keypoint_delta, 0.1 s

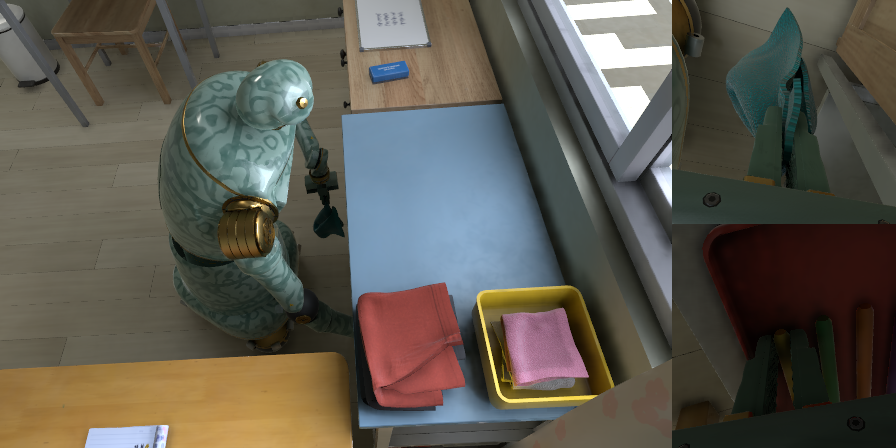R 71 1534 446, 15 98 -15, 99 -15 4, 12. L -119 1331 978, 7 99 -9, 99 -6 10, 5. Base. Camera 1695, -5 83 55, 100 6 0

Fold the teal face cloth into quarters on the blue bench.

R500502500512498500488501500 L500500500495500499504499500 B500500500
